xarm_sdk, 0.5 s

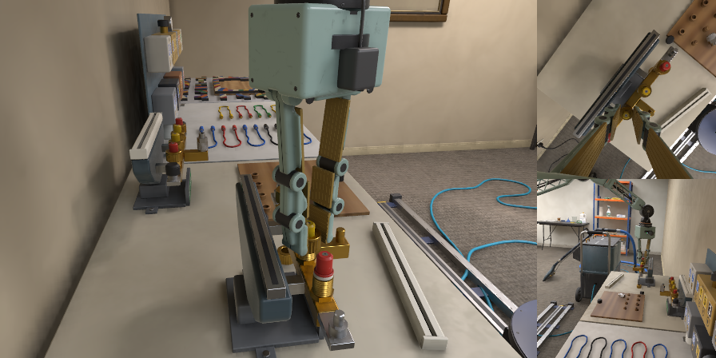R 1006 274 150, 0 0 -100, -86 -51 0, 30. Base. Camera 1117 659 379, -15 -91 -39, -99 16 1
arm.set_servo_cartesian([1006.0, 273.8, 149.8, -179.9, 0.0, -59.4])
arm.set_gripper_position(144)
base.move(0.0, 0.0, 0.0)

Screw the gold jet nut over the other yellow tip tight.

arm.set_servo_cartesian([1005.9, 273.8, 148.7, -179.9, 0.0, -106.1])
arm.set_gripper_position(106)
base.move(0.0, -0.2, 0.0)
